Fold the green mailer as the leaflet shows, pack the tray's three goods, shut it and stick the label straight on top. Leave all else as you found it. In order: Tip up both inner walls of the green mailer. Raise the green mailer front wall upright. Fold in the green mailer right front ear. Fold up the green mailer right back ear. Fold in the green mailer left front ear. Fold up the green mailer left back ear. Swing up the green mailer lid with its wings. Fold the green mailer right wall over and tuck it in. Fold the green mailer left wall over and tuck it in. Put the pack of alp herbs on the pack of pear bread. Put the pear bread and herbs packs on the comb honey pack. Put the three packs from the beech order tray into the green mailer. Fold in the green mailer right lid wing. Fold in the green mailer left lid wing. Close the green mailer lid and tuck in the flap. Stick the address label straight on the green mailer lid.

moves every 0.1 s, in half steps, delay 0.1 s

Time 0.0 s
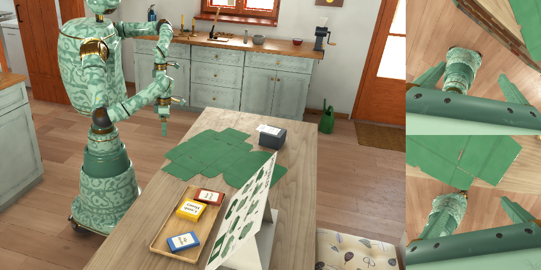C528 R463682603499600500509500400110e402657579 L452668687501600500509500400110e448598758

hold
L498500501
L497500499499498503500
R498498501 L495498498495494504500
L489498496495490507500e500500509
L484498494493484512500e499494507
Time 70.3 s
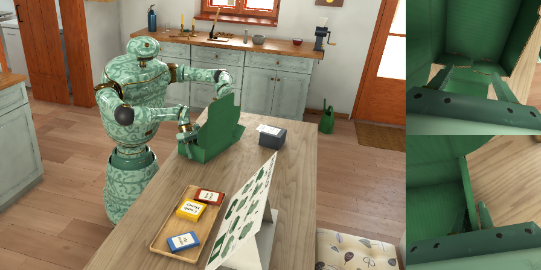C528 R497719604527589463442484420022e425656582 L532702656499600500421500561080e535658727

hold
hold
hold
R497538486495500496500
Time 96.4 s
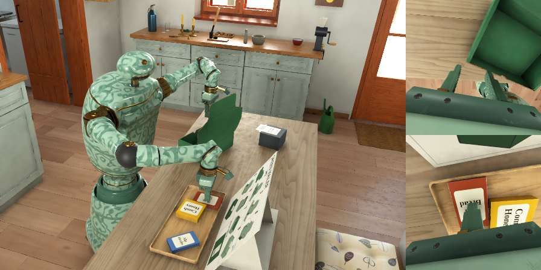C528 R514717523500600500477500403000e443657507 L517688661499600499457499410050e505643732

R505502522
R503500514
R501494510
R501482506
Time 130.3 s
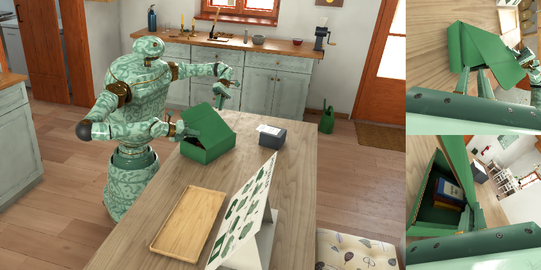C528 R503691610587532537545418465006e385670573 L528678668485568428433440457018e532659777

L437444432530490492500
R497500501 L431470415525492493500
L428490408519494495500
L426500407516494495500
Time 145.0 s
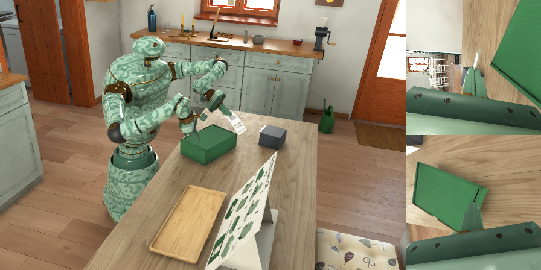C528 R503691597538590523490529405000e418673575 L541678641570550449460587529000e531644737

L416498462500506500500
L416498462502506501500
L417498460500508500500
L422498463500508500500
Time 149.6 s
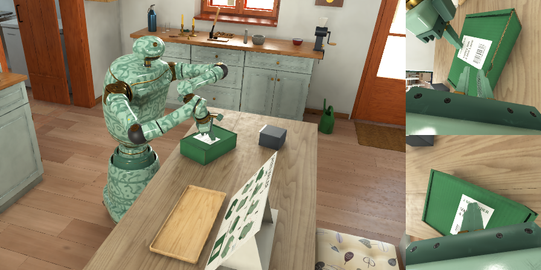C528 R521700618538590523490529405000e437678584 L509691645538563432440572534016e531650732

R478516518 L592466577495502562500
R493520505502500501500 L597468576499494559500
R498510499 L596470575500492557500
R498502499 L584472566502492549500
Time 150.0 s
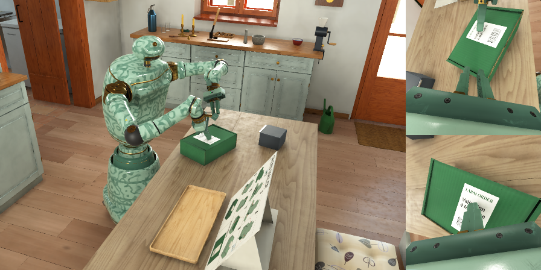C528 R517702621538589524489530405000e434680583 L528684661508570429414541532016e534655768

R500492500 L565478551502494538500
R488488509 L541486533501496523500
R468490528 L517492514500498512500
R464500530 L502498504
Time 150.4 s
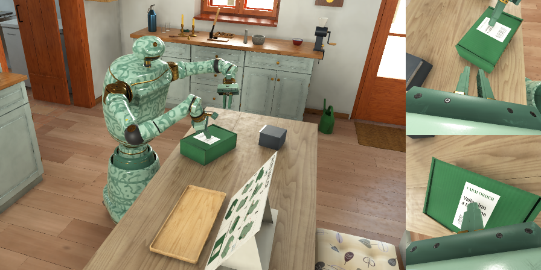C528 R515700623538590524489530405000e434679583 L540680671493571430406519529016e532656779

R480514514
R495518504
hold
R499500502
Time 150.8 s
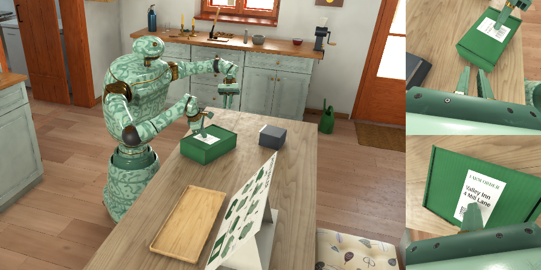C528 R512702626538589524489530405000e431679582 L540680671492571430406518529016e532656779

R499490502
R487486511
R468488528
R464502530
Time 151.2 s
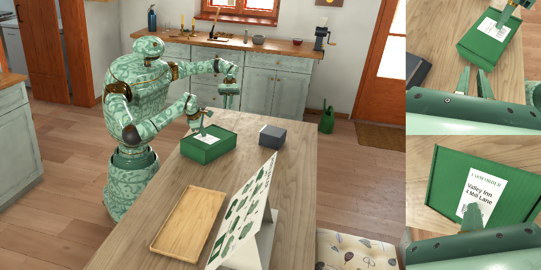C528 R510700627538590524489530405000e431678581 L541680671492571430406518529016e532656779

R478516518e493516501
R494518506
hold
R500498500
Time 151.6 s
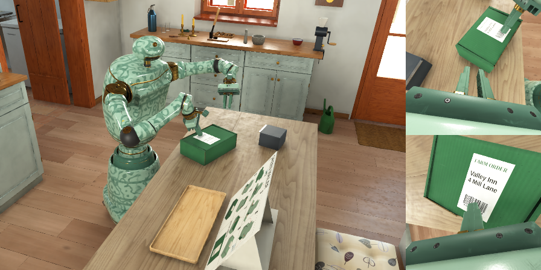C528 R506702631538589524489530405000e429680581 L540680671492571430406518529016e532656779

R500484500
R500466500
R499452502
R499458502
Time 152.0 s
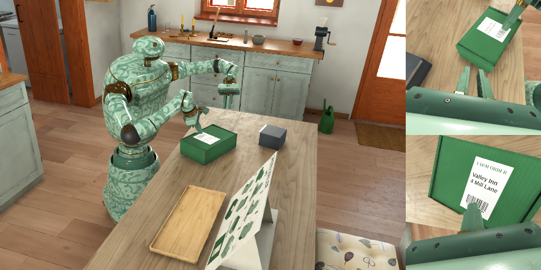C528 R506697631538590524489530405000e430677580 L540680671492571430406518529016e532656779

hold
hold
hold
R476490486497500501540 L495496509509490505540
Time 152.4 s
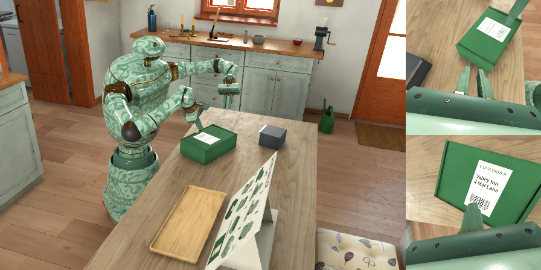C528 R506694631538590524489530405000e431674580 L540680671492571430406518529016e532656779

R450480471496498500540 L489492519516482512540
R422468458494496499540 L483488525522476515540
R407464449491496500537 L482488527524474518522
R398460445489496499500 L483488530526472519500
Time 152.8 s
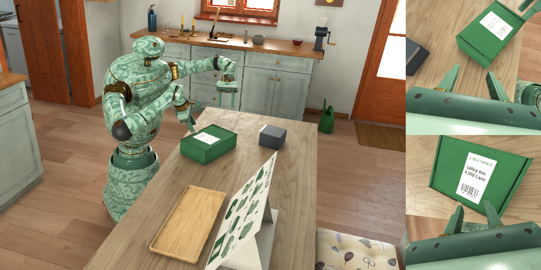C528 R494689624538590521491526404055e422670576 L538679675495578438402507517069e531652779

R395460443490496501500e392472480 L483488530526472519500
R395460443490494501500 L480488530527472518500
R400464445490494501500 L481488529527474518500
R419470456493496501500 L483488525523478516500
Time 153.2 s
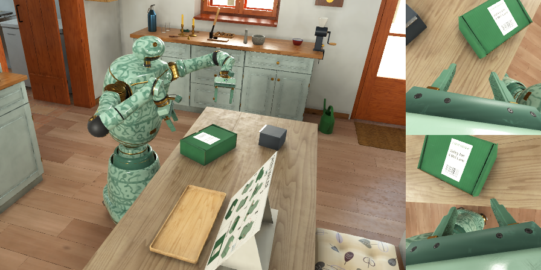C528 R473681612538591516495519402070e399664572 L535676681495588453400491495070e530644778

R443478467495498502500 L488490521518482513500
R469488482 L493496512511488509500
R488496493
hold
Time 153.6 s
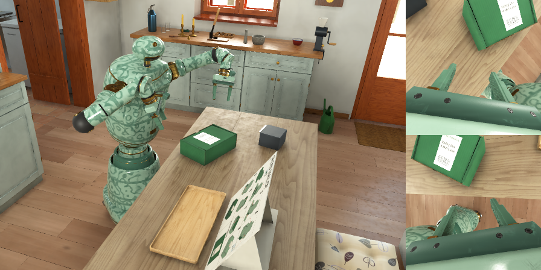C528 R462677606538592513496516401070e383661573 L532675684492592462403484483070e529638776

R500498500
R499498502
L499498502
hold
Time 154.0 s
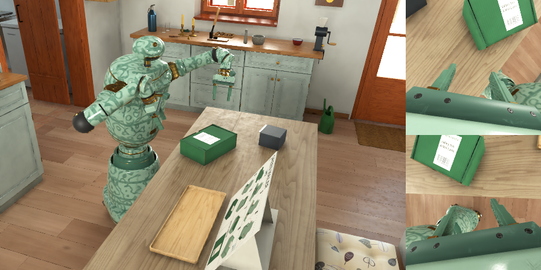C528 R462677606537592513496516401070e383660573 L533675684492592462403484483070e529638776

hold
hold
hold
hold
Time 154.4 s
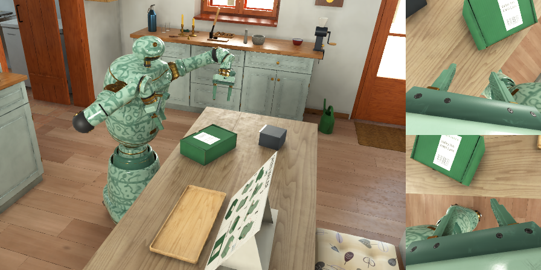C528 R462677606537592513496516401070e383660573 L533675684492592462403484483070e529638776

hold
hold
hold
hold
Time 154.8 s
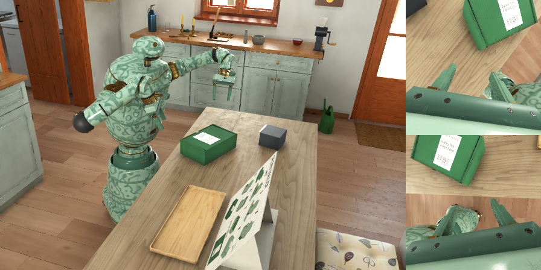C528 R462677606537592513496516401070e383660573 L533675684492592462403484483070e529638776

done
